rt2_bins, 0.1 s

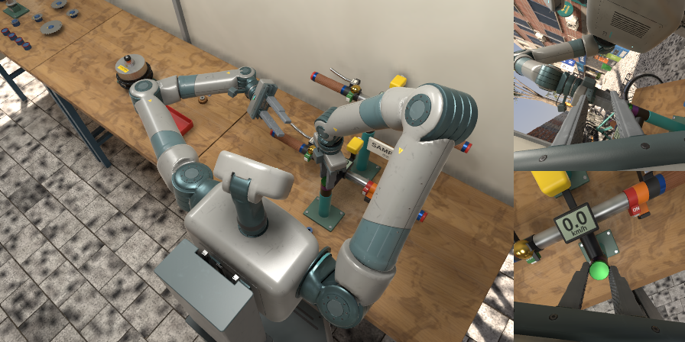R 392 19 227, 0 0 -100, -54 -84 0, 35. L 411 200 337, -39 -92 3, -48 18 -86, 40. Base. Camera -214 -328 1279, 39 42 -82, 64 -77 -9

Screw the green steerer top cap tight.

0 128 128 128 128 128 128 197 128 128 128 128 128 128 175 128 128 128
